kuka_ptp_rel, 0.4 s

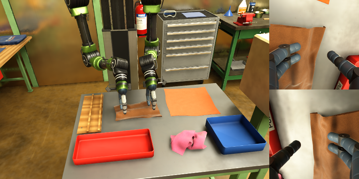R joints -39 5 103 -29 -58 -148, 529 60 910, 30 4 -95, -94 -18 -30, 50, tips 0 -34 145, 12 33 147, -12 33 146. L joints -7 -14 123 -18 -53 -159, 499 210 911, 31 5 -95, 93 18 31, 49, tips 0 34 146, 12 -33 147, -12 -33 147. Torso joints 658. Base. Camera 1353 162 1560, -84 -4 -54, -3 100 -4

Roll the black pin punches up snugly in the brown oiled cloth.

R: PTP_REL {A1 0.41, A2 1.01, A3 -2.51, A4 -0.14, A5 1.50, A6 0.47}
R: GRIP(50.8)
L: PTP_REL {A1 -0.18, A2 2.48, A3 -3.65, A4 -0.46, A5 1.06, A6 0.67}
L: GRIP(49.6)
